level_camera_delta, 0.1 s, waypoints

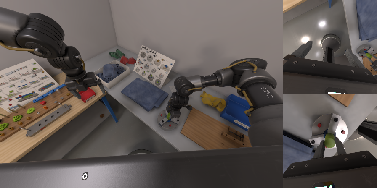R 207 632 285, 0 100 0, 6 0 -100, 33. L -259 393 293, 0 100 0, 96 0 28, 110. Base. Camera 762, 0 80 60, 100 0 0

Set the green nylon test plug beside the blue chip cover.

R500504500500499500467 L500500500500500500500 B500500500
